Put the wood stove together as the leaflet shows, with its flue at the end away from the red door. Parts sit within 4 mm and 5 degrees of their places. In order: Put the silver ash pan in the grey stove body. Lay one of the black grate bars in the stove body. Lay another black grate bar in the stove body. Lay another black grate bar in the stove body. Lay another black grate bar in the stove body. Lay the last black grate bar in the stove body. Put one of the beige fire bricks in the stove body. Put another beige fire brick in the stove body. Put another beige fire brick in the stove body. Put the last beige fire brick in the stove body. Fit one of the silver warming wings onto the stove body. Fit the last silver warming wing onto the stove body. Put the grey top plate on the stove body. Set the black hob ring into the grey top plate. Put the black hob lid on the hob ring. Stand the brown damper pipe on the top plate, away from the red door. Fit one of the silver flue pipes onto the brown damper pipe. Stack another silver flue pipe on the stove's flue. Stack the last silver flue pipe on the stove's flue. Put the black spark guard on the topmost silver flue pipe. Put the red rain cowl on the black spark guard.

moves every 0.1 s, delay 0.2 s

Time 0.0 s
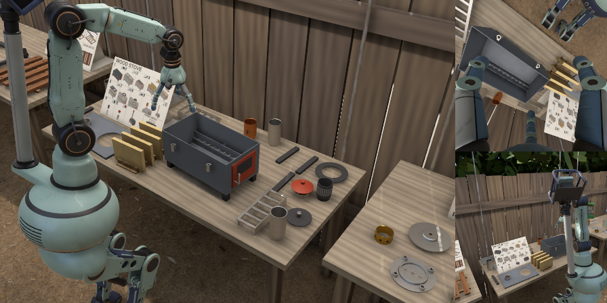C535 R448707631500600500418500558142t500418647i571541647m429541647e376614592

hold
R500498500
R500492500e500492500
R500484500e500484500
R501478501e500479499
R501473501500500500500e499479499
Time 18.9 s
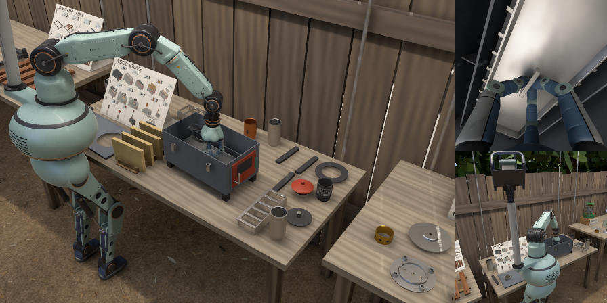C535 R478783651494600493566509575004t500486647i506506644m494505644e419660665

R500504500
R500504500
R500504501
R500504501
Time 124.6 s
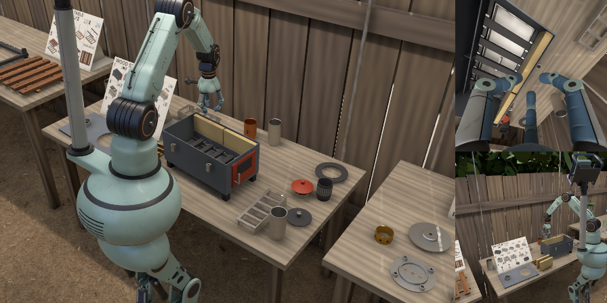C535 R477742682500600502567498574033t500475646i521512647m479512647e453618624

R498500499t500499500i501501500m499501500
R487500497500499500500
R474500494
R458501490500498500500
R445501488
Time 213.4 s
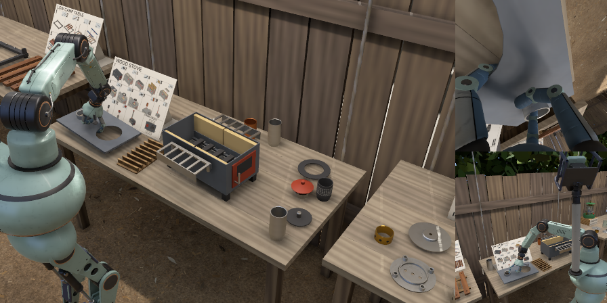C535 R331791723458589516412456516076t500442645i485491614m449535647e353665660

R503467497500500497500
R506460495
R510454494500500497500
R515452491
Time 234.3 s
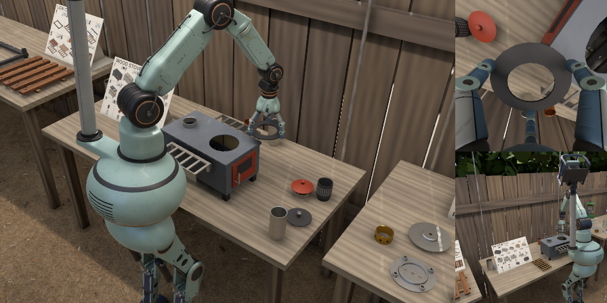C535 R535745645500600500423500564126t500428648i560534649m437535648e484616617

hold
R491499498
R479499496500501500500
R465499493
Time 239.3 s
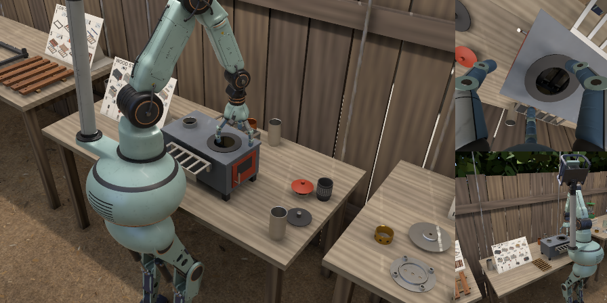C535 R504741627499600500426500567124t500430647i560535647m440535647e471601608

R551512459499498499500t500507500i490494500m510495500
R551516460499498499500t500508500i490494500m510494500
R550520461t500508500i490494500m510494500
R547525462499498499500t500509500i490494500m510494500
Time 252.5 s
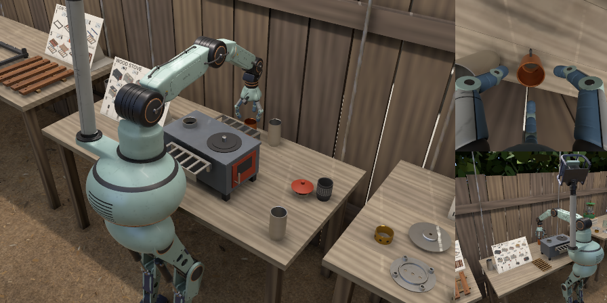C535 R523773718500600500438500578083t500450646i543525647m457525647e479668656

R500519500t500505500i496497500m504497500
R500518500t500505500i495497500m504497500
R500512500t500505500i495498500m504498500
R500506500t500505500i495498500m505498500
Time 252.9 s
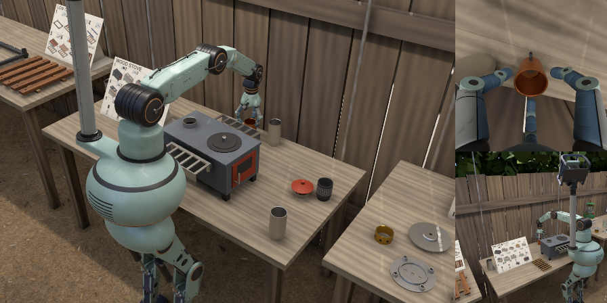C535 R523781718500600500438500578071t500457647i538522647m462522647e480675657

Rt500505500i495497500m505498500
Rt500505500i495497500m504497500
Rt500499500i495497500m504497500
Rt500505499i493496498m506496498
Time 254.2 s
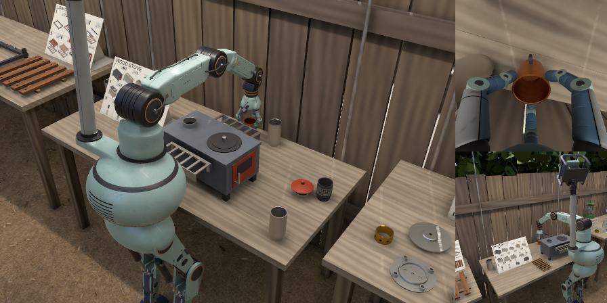C535 R523783718500600500438500578054t500466646i530518646m469518646e480677657

R497446497500503501500
R495440495500504500500
R491440493499504500500
R487439491499504500500
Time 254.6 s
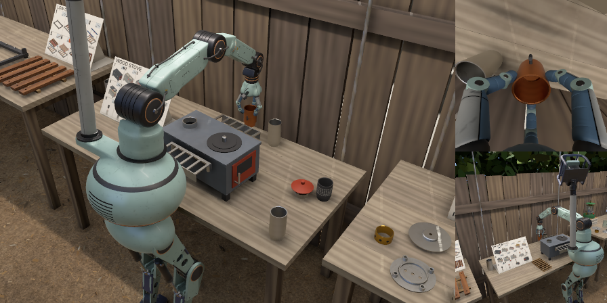C535 R522763718500600500440499580054t500466646i530518646m469518646e479661655

R482442487499505500500
R477446483500505500500
R470451478500506501500
R463458473499506501500
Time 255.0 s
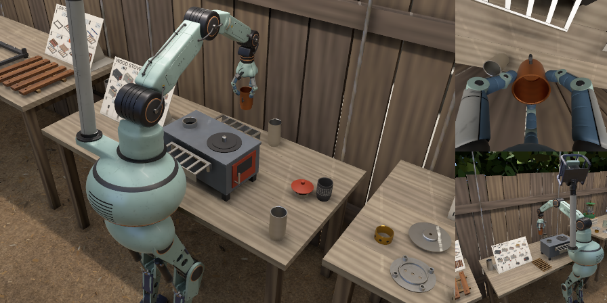C535 R516738713500600500446500584054t500466646i530518646m469518646e473638649

R458469469499506501500
R453479466499507500500
R451489465499507500500
R450496464499506501500
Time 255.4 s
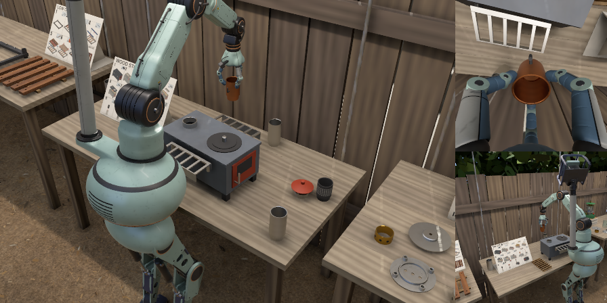C535 R499722701500600500454500589054t500466646i530518646m469518646e463615638

R450500463499506501500
R450502464500506501500
R450504465500506501500
R452507466499506501500
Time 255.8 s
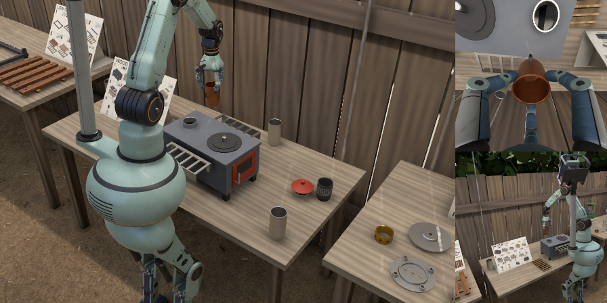C535 R478720685500600500463500593054t500466646i530518646m469518646e451601626

R461510471499505501500
R474513480499504500500
R486511490
hold
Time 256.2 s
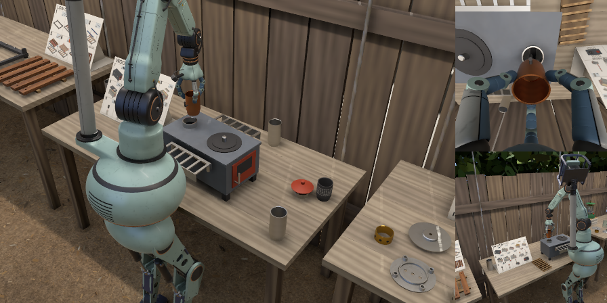C535 R459724671500600500470500596054t500466646i530518646m469518646e442595617

R499501500500500501500
hold
hold
R500501500
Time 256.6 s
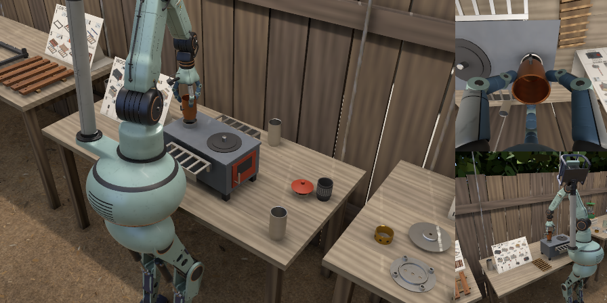C535 R457726670500600500472500596054t500466646i530518646m469518646e442595618

R500503500
R499504499
R499505499500501500500
R499505500
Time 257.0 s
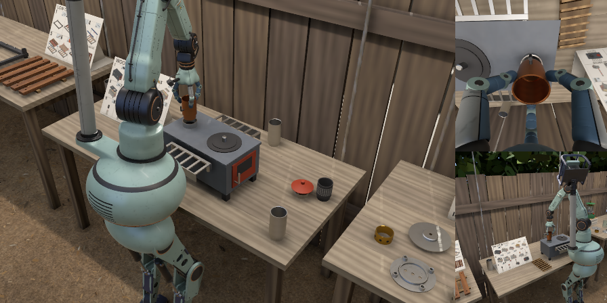C535 R457727670500600500472500596054t500466646i530518646m469518646e442595618

R500505500
R500505500
R500506500
R500506500
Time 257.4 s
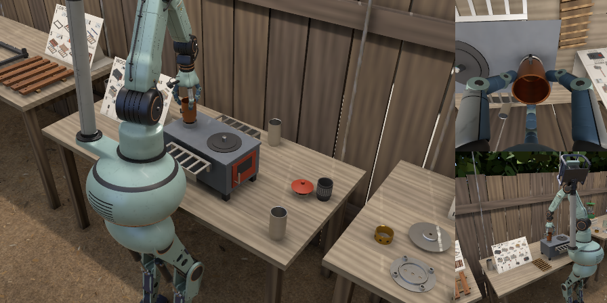C535 R457729670500600500472500596054t500466646i530518646m469518646e442596620

R500505500
R500505500
R500505500
R500505500
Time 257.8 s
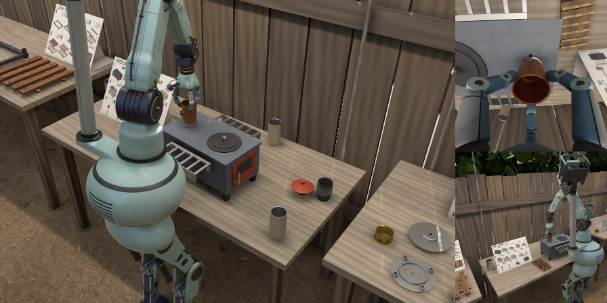C535 R457732670500600500472500596054t500466646i530518646m469518646e443597622

R500505500
R500505500
R500505499
R500504499
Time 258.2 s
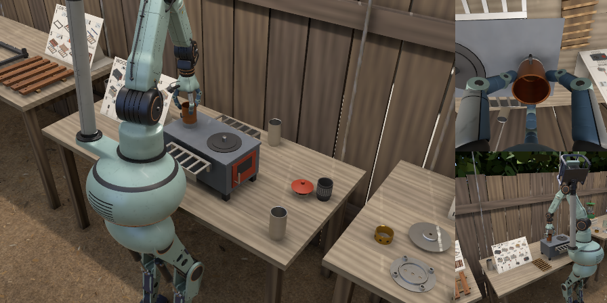C535 R457734670500600500472500596054t500466646i530518646m469518646e444598624

hold
Ri472481486
hold
hold
R500500500
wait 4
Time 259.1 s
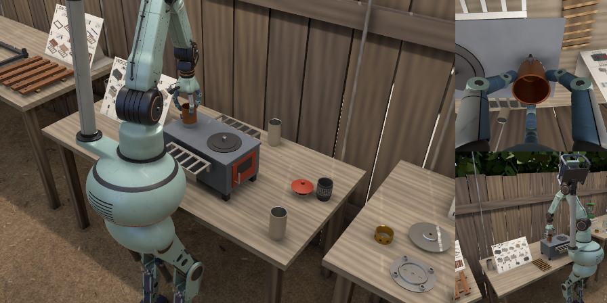C535 R457736670500600500472500596054t500466646i530517646m469518646e444599625

hold
Ri471483486
hold
Rt500517495i479487492m521487492
Rt500505499i494496499m506496499
Rt500499500i501500500m499501500
Rt500497500i503501500m497501500
Rt500495500i505502500m496502500
Rt500490500i509505500m492504500
Ri507504500
Rt500495500m496502500
Ri501501500
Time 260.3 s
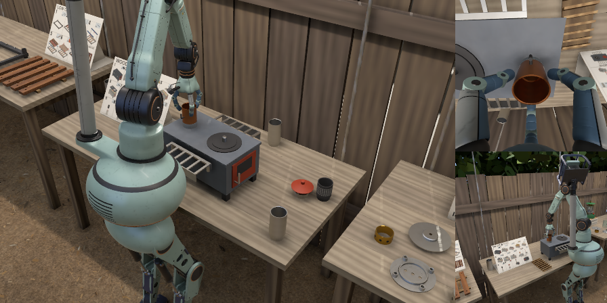C535 R457736670500600500472500596066t500459646i536520647m464521647e444599625

hold
R500497500
R500488500
R500478500
R500475499
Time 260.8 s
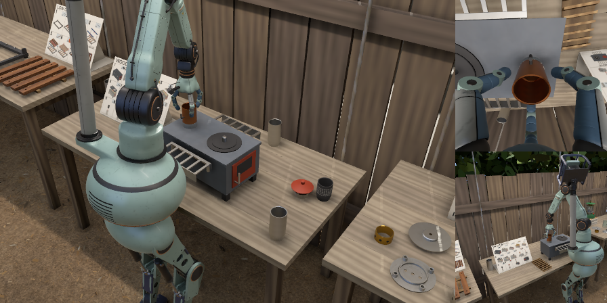C535 R457735670500600500472500596076t500454646i540523647m461523646e444599625

R500478499
R500488500
hold
hold
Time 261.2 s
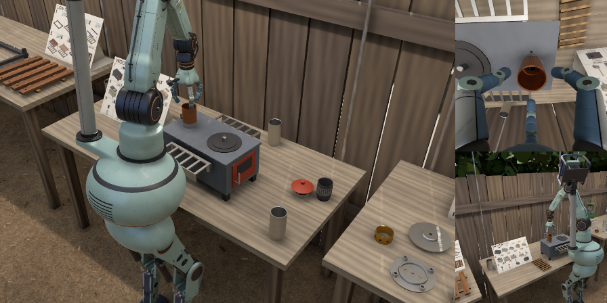C535 R457725669500600500472500596076t500454646i540523647m461523646e441594617

hold
R501499499t500499500i501501500m499501500
R507494491t500495500i504502500m496502500
R515489480500499500500
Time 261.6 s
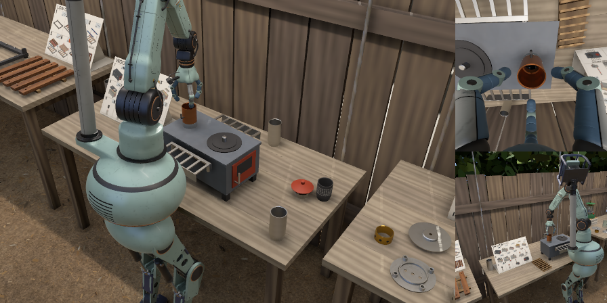C535 R457725669500600500472500596076t500454646i540523647m461523646e441594617

R525489465t500497500
R534491454500499500500
R538494449500499500500
R538496449499498499500
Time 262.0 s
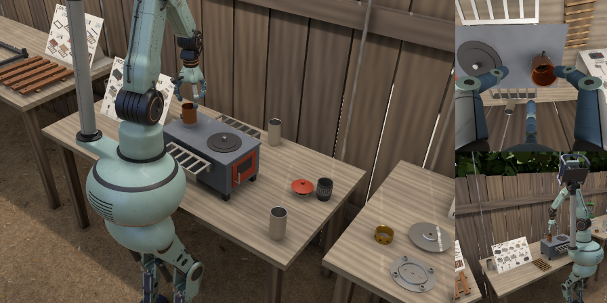C535 R463721661500600500471500596084t500450646i543525647m457525646e442591609

R539497448
R539498448499499499500
R539500447
R539500447499499499500
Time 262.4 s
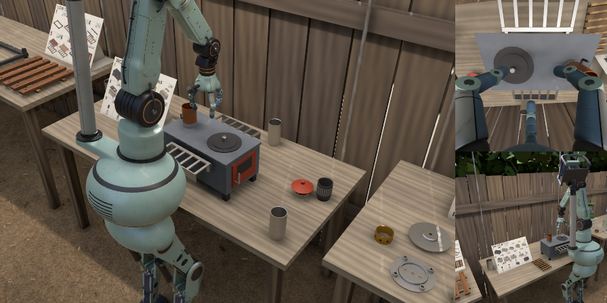C535 R480719639500600501469499595084t500450646i543525647m457525646e443588598

R539500447499498499500
R540501447
R540503447498499499500
R539505448498498500500
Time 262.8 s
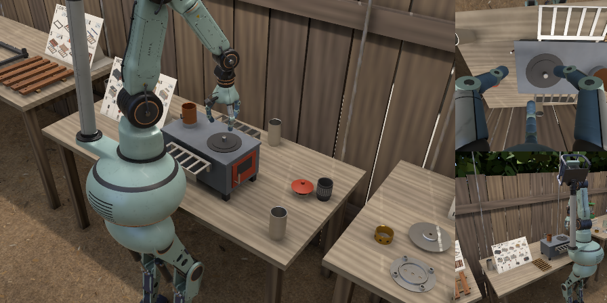C535 R494718619499600501468499595084t500450646i543525647m457525646e446588593

R539508448
R539511448499499499500
R539516448499499499500
R537522451499498499500
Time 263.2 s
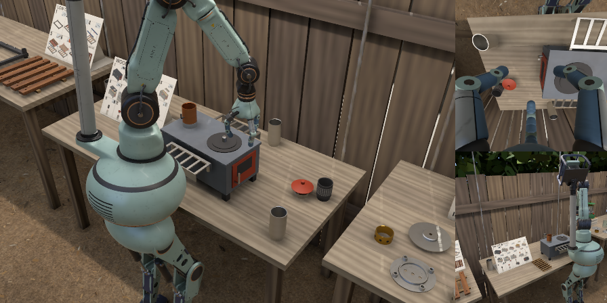C535 R513720594499600501466499594084t500450646i543525647m457525646e458591590

R535529454
R533536456499499499500
R528544463499499499500
R523551470499498499500
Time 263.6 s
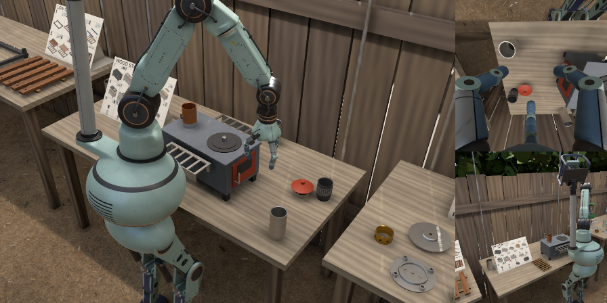C535 R529730573499600501464499593084t500450646i543525647m457525646e476599582

R518557478
R512556486
R506547492
R502532497
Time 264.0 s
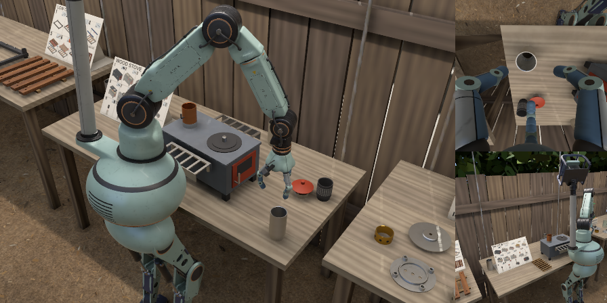C535 R540751559500600501462499592084t500450646i543525647m457525646e494614573

R500517500
R500506501500499500500
hold
R500500500
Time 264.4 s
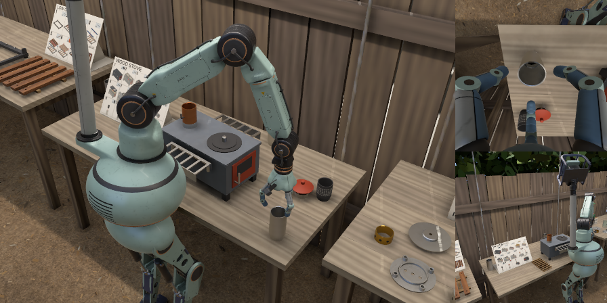C535 R541765557500600500462500592084t500450646i543525647m457525646e503625570

R500501500t500505500i496498500m504498500
R499507499
R498514499t500505500i496498500m504497500
R499519499t500505500i496498500m504497500
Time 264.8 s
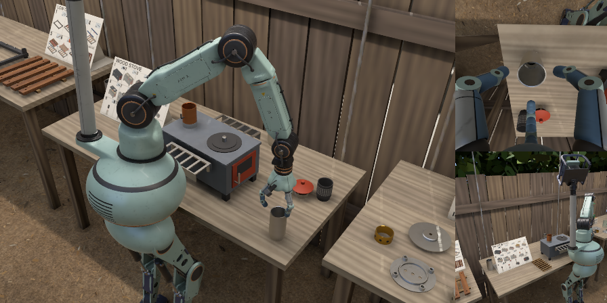C535 R541766557500600500461500592080t500452646i542524647m458524646e503625570

R500520500t500505500i496498500m504498500
R500518500t500505500i496497500m504498500
R500515500t500505500i495497500m504498500
R500509500t500505500i495497500m504498500
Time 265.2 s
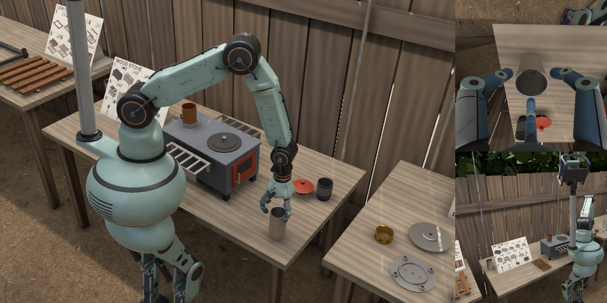C535 R541773557500600500461499592070t500458646i538522647m462521647e507631570

Rt500505500i495498500m504498500
Rt500505500i495497500m504498500
Rt500499500i498499500m504497500
Rt500504499i494496498m505497499
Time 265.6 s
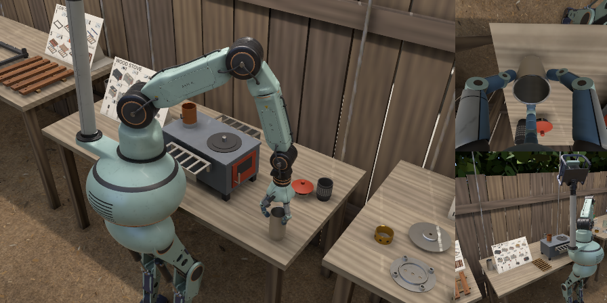C535 R541777557500600500461499592058t500464646i532519647m467519647e509634569

Rt500514496i483490493m517490494
Rt500523492i472484487m527485488
Rt500525491i470483486m530483486
hold
hold
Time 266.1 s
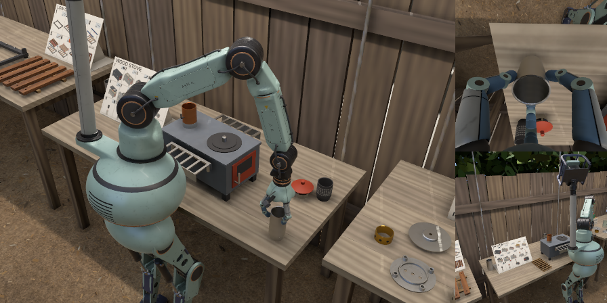C535 R541777557500600500461500592054t500465646i530518646m469518646e509634569

R499487501
R498474502
R494460508500501500500
R489451516
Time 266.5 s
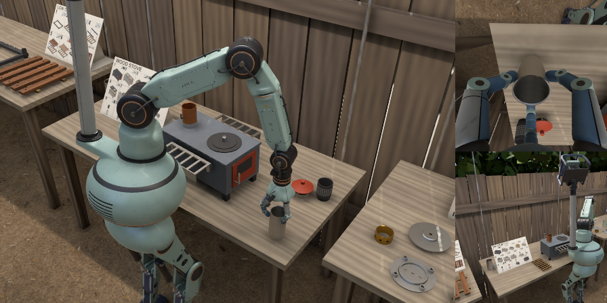C535 R541775557500600500461500592054t500466646i530518646m469517646e508632569

R482449525
R477452532
R473456537500501501500
R471459539
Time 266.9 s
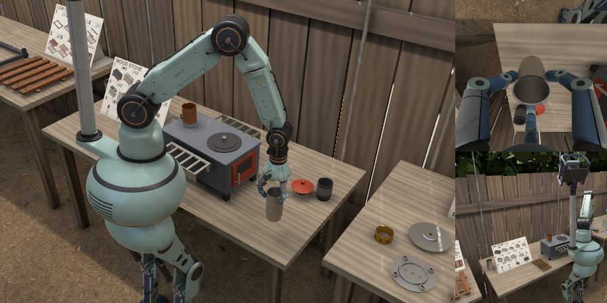C535 R536756563500600500462500592054t500466646i530518646m469517646e496616575

R470462542500501500500
R470465542500501500500i472482486m530484486
R468467544500501501500
R468468545500501501500
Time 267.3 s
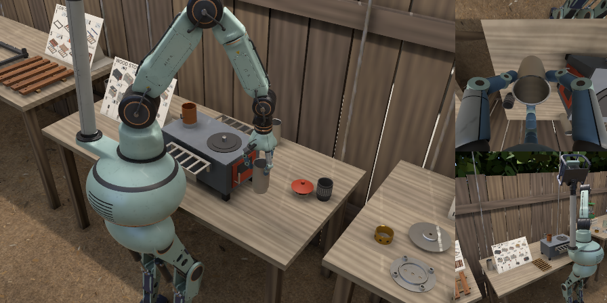C535 R524738580501600500463501593054t500466646i530518646m469517646e478600586

R468469545
R468470545501501501500
R467471546501502501500
R466472546
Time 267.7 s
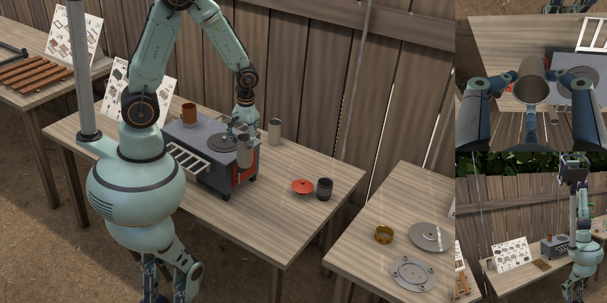C535 R510724599501600499464502593054t500466646i530517646m469518646e457591592

R466472547501501501500
R467473547501501501500
R467474548
R466476548500501501500
